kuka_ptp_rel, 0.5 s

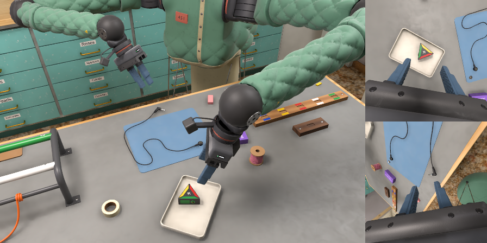R joints 92 41 -83 127 94 -60 92, 595 41 109, 6 57 -82, -8 -82 -57, 36. L joints 118 54 -120 87 120 -68 137, 876 387 127, 14 -33 -93, -93 -38 0, 66. Torso joints 519. Camera 1367 608 735, -66 -37 -65, -46 89 -4

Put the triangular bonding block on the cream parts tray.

END
